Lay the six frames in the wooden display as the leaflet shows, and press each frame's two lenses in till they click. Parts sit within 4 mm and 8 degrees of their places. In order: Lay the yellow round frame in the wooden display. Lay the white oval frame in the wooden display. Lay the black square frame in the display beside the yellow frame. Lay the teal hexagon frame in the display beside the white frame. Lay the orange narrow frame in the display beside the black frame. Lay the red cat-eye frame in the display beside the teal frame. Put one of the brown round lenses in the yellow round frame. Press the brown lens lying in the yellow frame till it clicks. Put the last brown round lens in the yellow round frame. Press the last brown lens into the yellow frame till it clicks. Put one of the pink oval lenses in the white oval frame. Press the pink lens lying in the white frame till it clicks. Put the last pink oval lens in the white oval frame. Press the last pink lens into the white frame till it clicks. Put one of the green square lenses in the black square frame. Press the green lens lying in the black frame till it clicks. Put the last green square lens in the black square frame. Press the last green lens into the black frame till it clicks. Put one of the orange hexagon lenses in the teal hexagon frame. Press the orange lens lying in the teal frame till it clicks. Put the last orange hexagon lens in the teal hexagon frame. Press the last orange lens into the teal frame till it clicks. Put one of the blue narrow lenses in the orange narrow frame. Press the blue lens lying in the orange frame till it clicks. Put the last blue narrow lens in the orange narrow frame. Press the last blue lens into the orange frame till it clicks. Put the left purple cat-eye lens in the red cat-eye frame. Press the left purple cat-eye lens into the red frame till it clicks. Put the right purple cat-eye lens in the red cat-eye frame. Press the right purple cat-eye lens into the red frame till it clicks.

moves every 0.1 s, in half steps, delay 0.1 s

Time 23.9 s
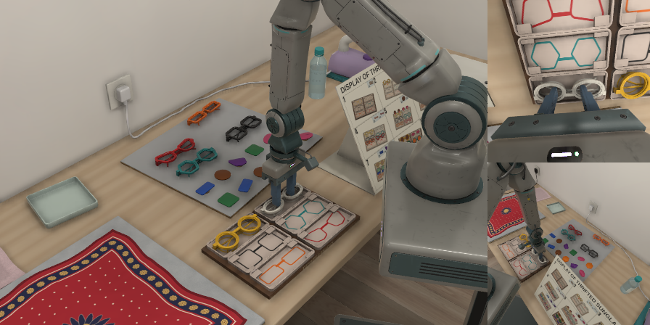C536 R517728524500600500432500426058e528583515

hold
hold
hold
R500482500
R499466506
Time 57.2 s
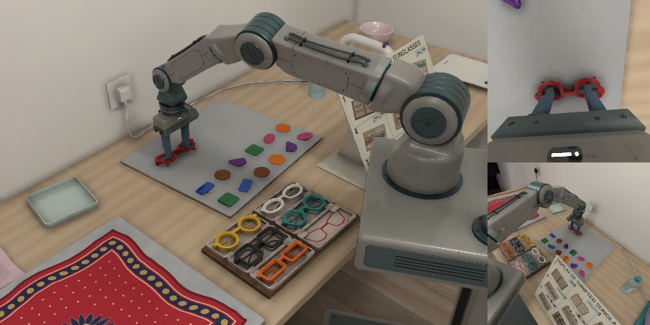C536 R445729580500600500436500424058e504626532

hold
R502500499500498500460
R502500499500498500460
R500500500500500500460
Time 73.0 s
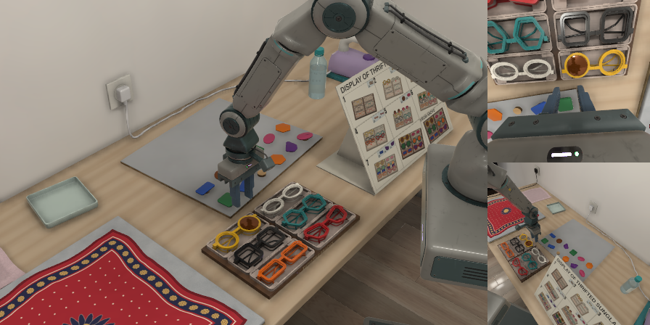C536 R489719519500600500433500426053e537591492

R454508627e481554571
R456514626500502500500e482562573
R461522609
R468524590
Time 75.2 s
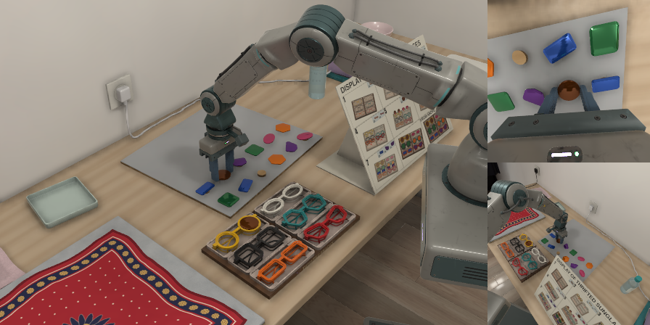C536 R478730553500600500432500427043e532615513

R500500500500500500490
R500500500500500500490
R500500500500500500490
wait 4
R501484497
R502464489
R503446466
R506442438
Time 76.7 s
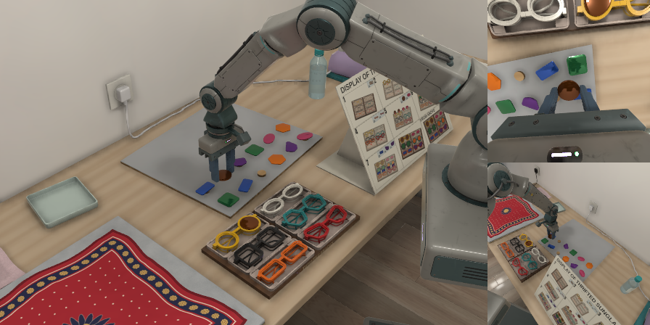C536 R479719531500600500432500427043e534598497

R514498362
R514500366
R512502377
R510504391
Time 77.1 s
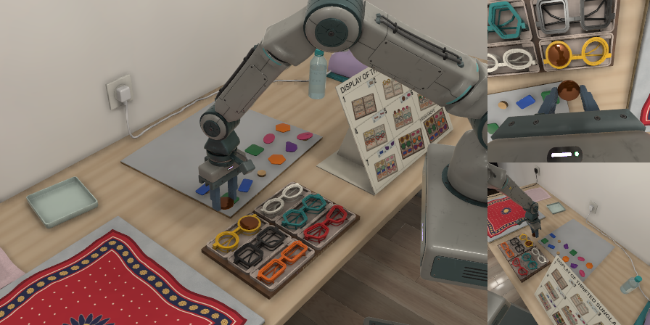C536 R481719503500600500432500427043e535593480

R507508419
R504512446
R503518473
R500516490
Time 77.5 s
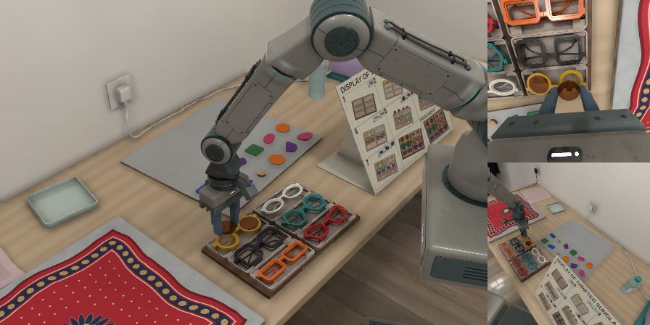C536 R482721488500600500432500427043e535594473

R501512497
R500508500
hold
hold
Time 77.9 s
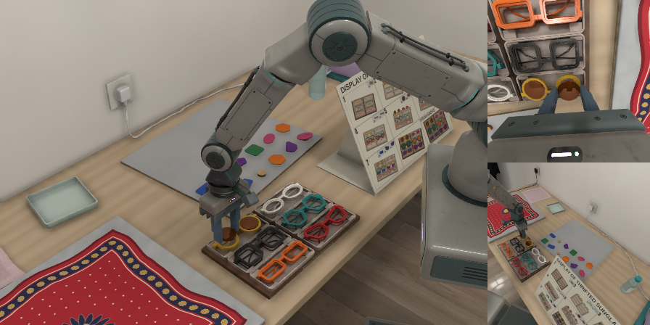C536 R482723487500600500432500427043e534595473

hold
R501506502
R501512502500498500500
R500516500
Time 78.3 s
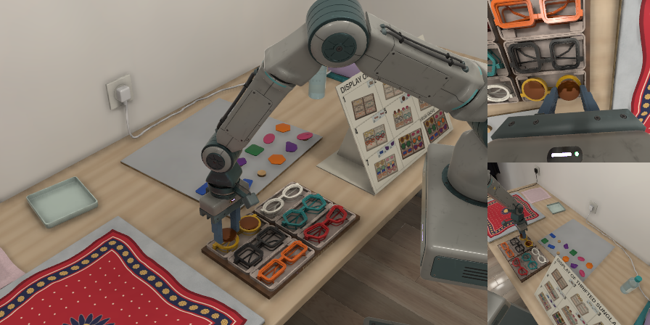C536 R482725488500600500432500426043e533596473

R500514500
R500508500
R500504500500500500510
R500500500500500500509
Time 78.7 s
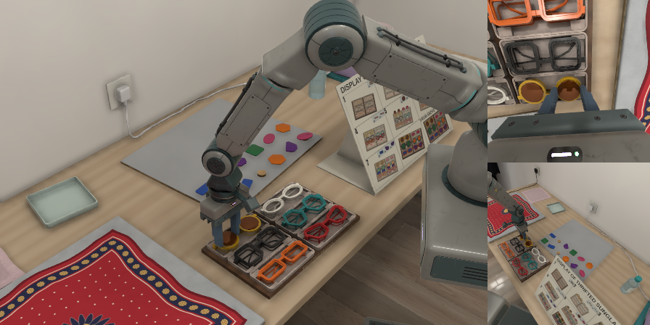C536 R482727488500600500433500426052e533597473

hold
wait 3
R500494500
R500486500
R500484500
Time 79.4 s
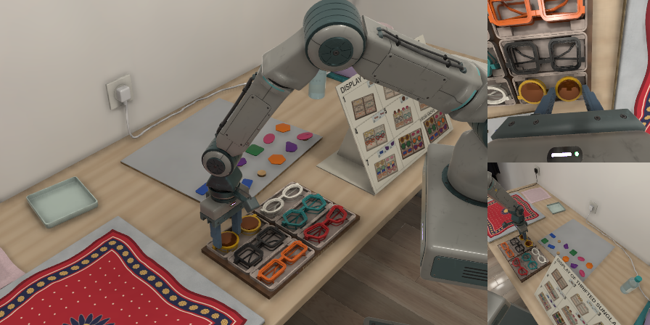C536 R482726488500600500433500426052e533596473

R500488500500500500461
hold
R500500500
R500506500
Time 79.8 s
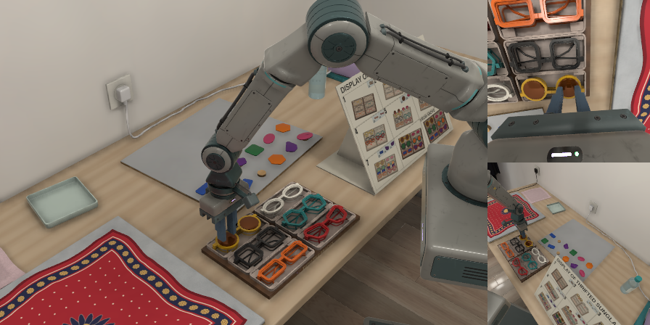C536 R482724488500600500433500426013e534595473

R500510500
R500514500
R500518500
R500522500
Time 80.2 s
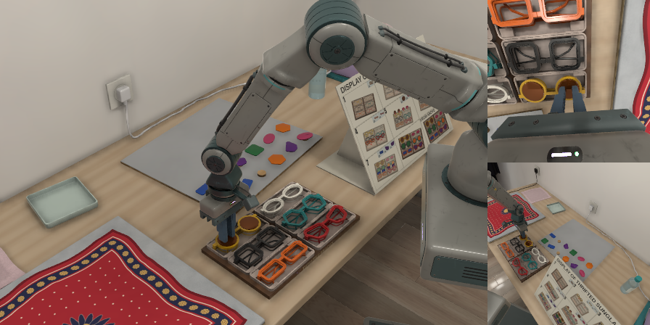C536 R482726488500600500433500426013e533597473

R501528502
hold
hold
R503510501
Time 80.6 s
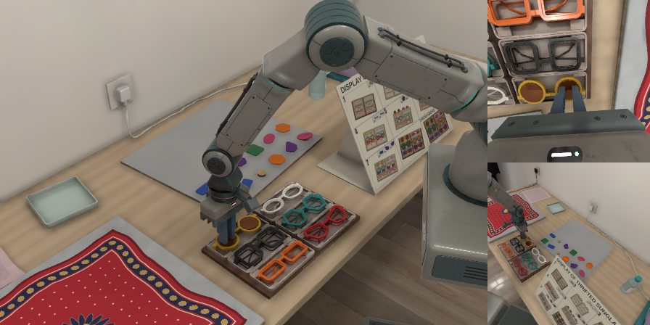C536 R482727488500600500433499426013e532598473

R502492503
R505468514500498500500
R507448531500496500500
R514458563500492500500
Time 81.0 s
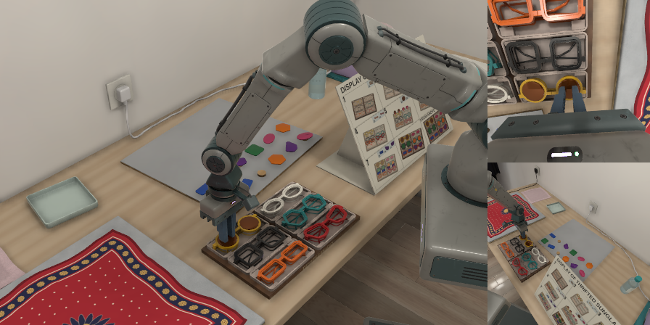C536 R483723489500600500433500425013e535593475

R521482593500488500540
R528498617500486500540
R530498628500484500539
R532500634500484500500
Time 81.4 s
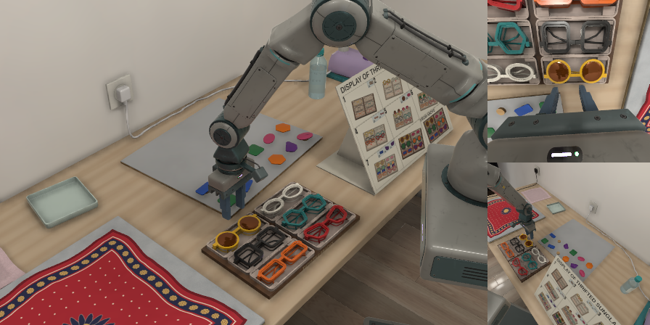C536 R488719509500600500440500420064e537590490

R532500634500484500500e513504586
R532502634500484500500
R530500635500484500500
R530500635500484500500
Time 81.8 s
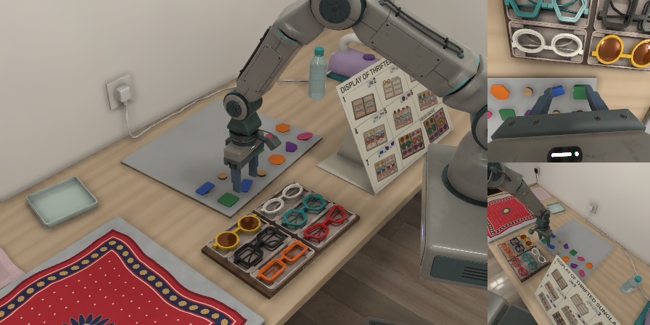C536 R495719536500600500450500414064e541592508

R530500635500482500500
R531502632500482500500
R532504634500484500500
R532508634500484500500
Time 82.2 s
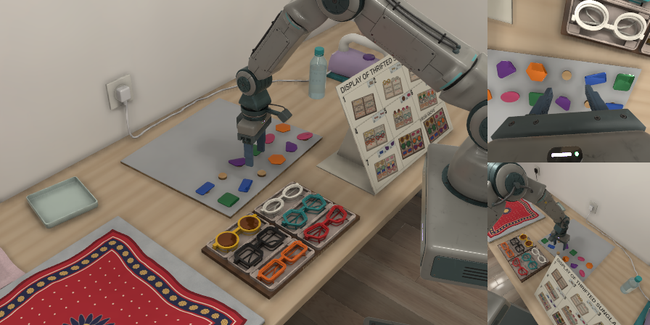C536 R502719564500600500461500408064e547597526

R530514630501484502500
R527520615501486502500
R523524596500488500500
R514524566500492500500
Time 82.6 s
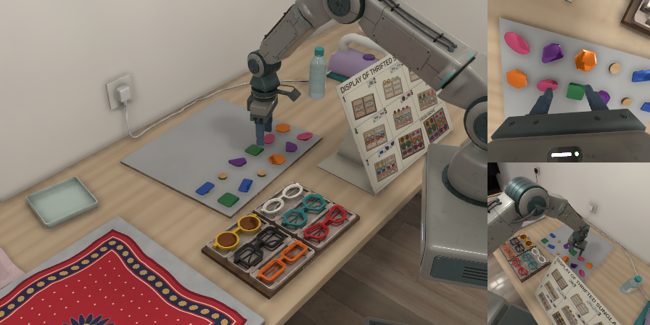C536 R508722589500600500471500404064e552607541

R509522540501496502500
R504516517501498502500
R502508506
hold
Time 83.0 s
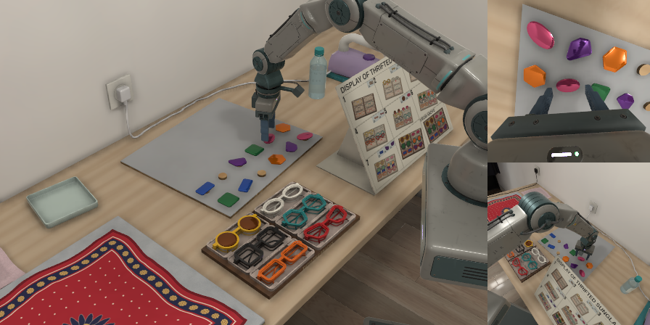C536 R510726596500600500474499403064e553612544

hold
hold
R503504501
R503508501500502500500
R504512499500504500500
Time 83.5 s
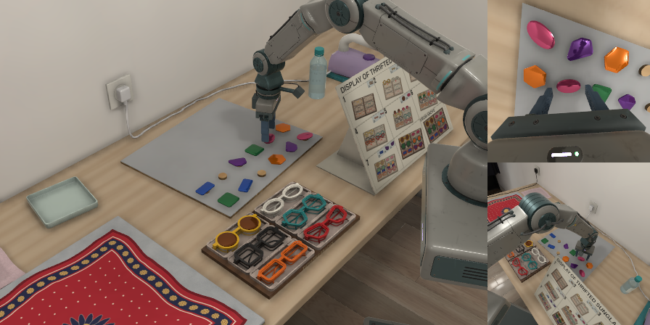C536 R510727596500600500473500404064e553612544

R503514501
R503516501
R501514502
R500508500
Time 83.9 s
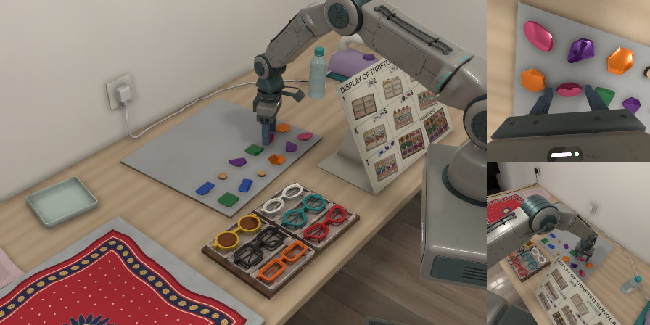C536 R511730597500600500472500404064e553614545

hold
hold
R500500500500500500460
R500500500500500500460
R500500500500500500460
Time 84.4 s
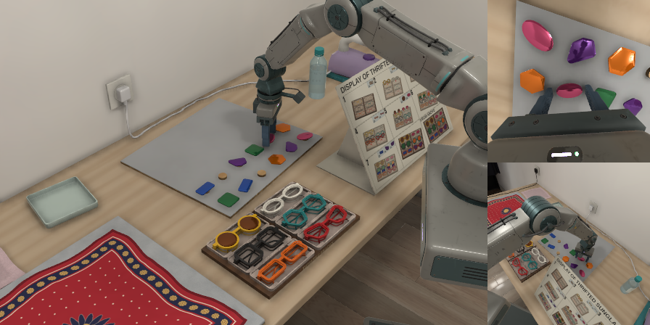C536 R511730597500600500472500404051e553614545

R500500500500500500490
R500500500500500500490
R500500500500500500490
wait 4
R501480497500502500500
R500458490
R502428467500506500500
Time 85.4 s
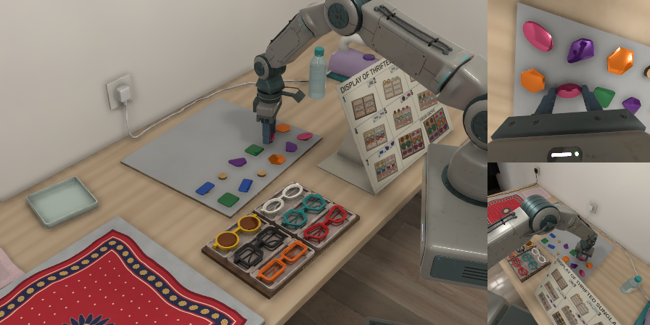C536 R511727596499600500471500404051e553611544

R503414442499512498500
R507426408501518497500
R513456382499522498500
R520486367500526500500
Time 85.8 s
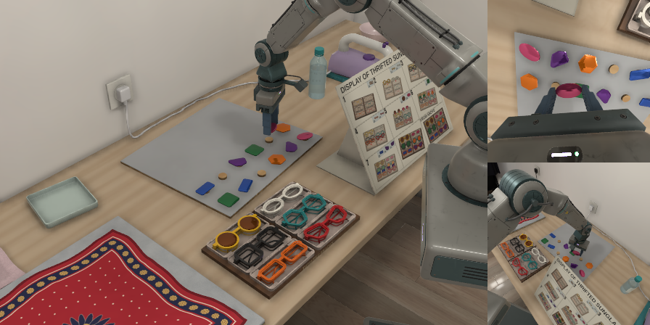C536 R512713579500600500461500408051e554593532

R526504365500528500500
R530520365499526498500
R533528368499526498500
R535528378499524498500
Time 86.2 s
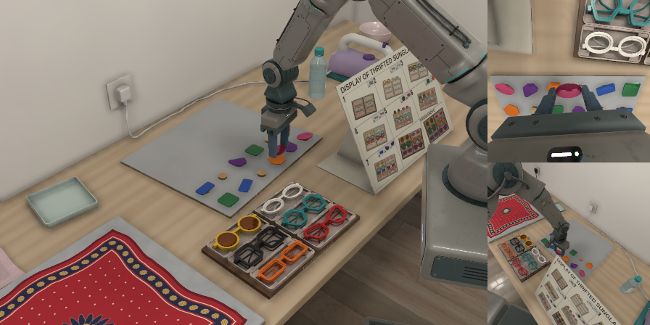C536 R517716551500600500444500417051e551584518

R532524392500522500500
R525520417500518500500
R519518443500512500500
R509518472499506498500
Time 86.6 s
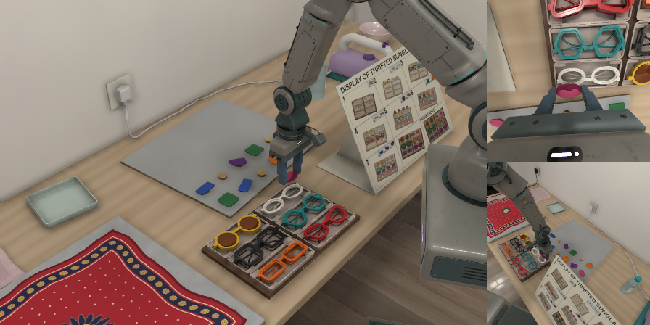C536 R522721533500600500434500425051e549582509

R504516488
R501512497
R500508500
R500504500
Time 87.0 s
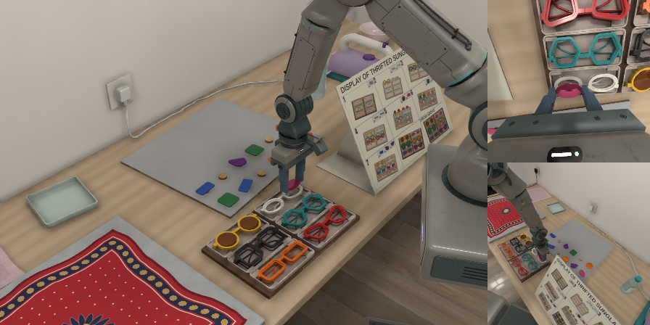C536 R523723532500600500433500426051e548583509

hold
hold
hold
R502506499
R502512499
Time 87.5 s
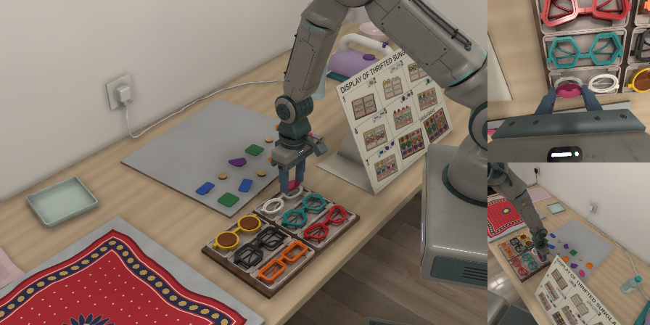C536 R522724531500600500433500426051e547584510

R502516499
R502514499
R502510499
R500504500500500500510
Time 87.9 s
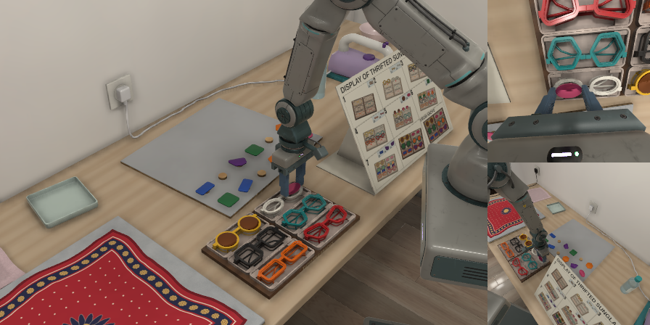C536 R523726531500600500433500426051e546586511

R500500500501500502509
hold
hold
hold
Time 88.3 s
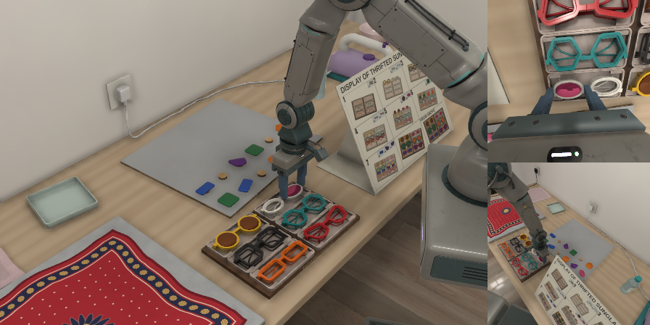C536 R523727531500600500433500426060e546586511

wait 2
R500494500
R500488500
R500486500
R501488502499500498460
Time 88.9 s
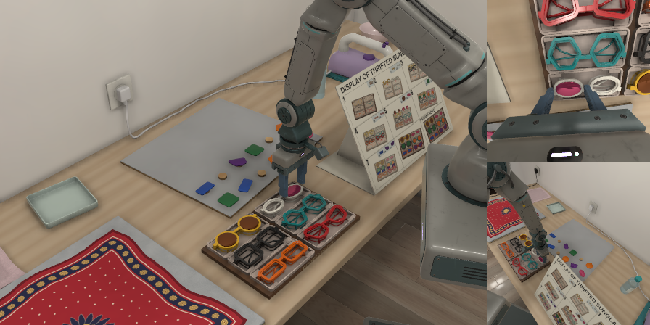C536 R523725531500600500433500426060e547584510

R501494502499500498460
R500500500500500500462
R502506499
R502508499
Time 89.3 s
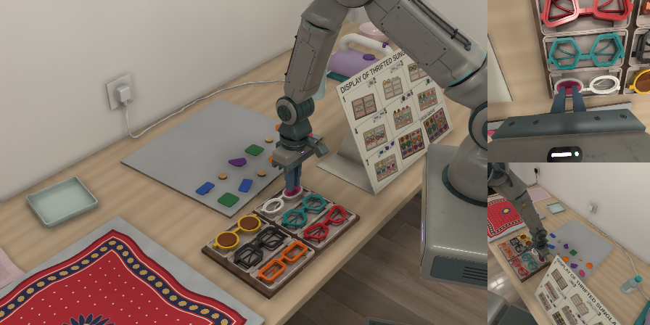C536 R523725531500600500433500426013e547584510

R500514500
R500520500
R500524500
R500526500
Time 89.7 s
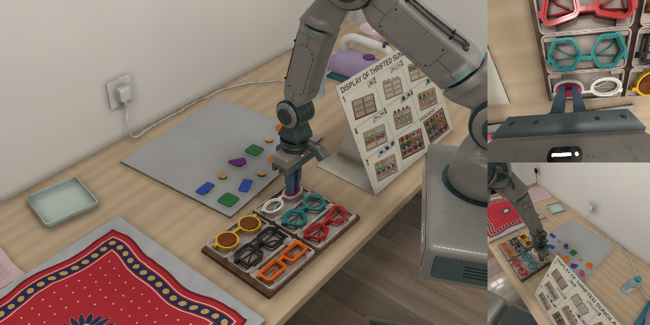C536 R523727531500600500433500426013e546586511

R500528500
hold
hold
R501508502
R501488504
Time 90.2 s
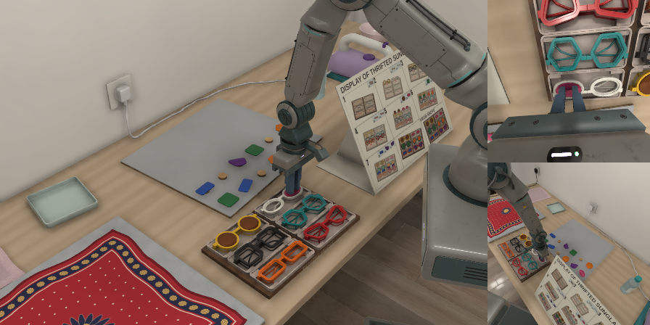C536 R523727531500600500433500426013e546586511

R497466517500504500500
R491448536500506500500e518472490
R480462570500512500500
R469484602500516500540
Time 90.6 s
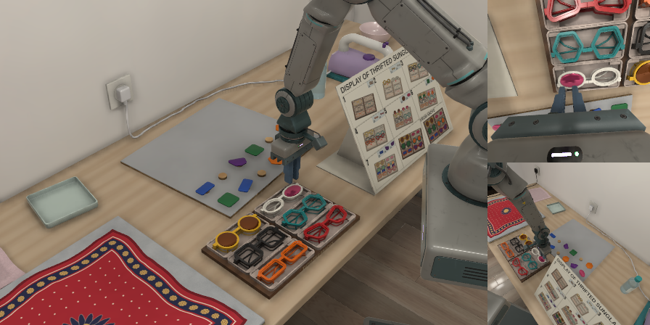C536 R521719538500600500430500429013e549582510

R470500628500518500540
R474500638500518500537
R489500642500520500500
R503500641500518500500
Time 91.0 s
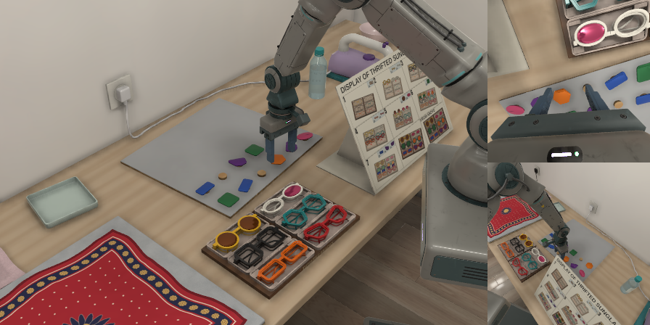C536 R517719566501600500421500439065e549591523

R532502638501518502500
R556502627501516502500
R573506605501512502500
R576510581500510500500
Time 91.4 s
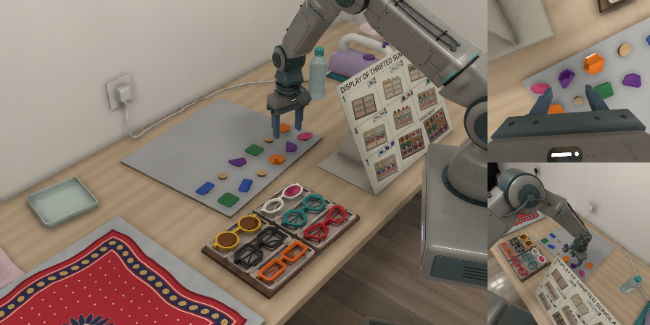C536 R527719592500600500415500448065e555597537

R563520552
R543524531500504500500
R522526514
R508524504
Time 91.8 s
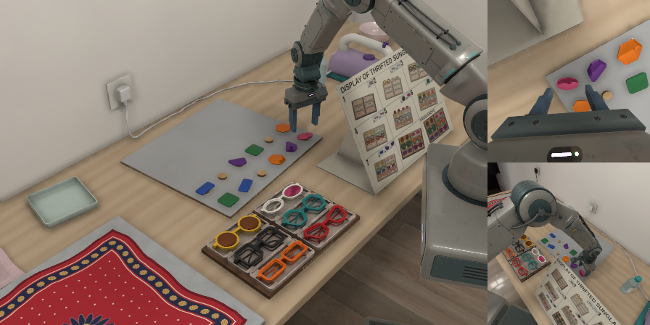C536 R537724599500600499413500451065e560601544

R500518500
R499510498
hold
hold
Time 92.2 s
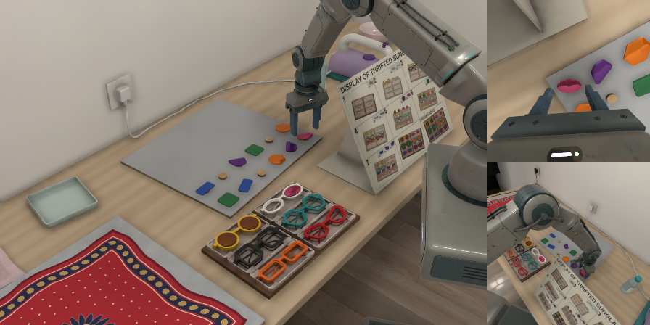C536 R537726599500600500413500451065e559602545

R500500500
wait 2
R502502499500502500500
R501506497
R501512497500504500500
R499516496
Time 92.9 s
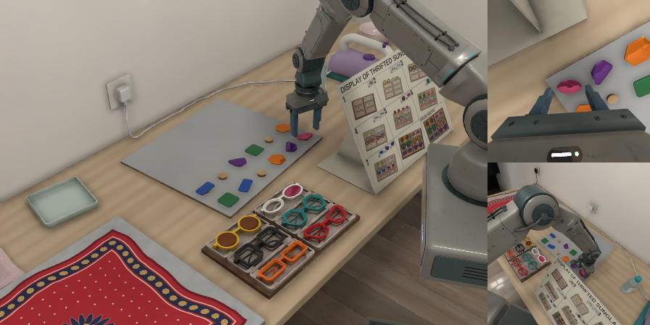C536 R537728599500600500412500452065e559603545

R501516497
R500514500
hold
R500504500
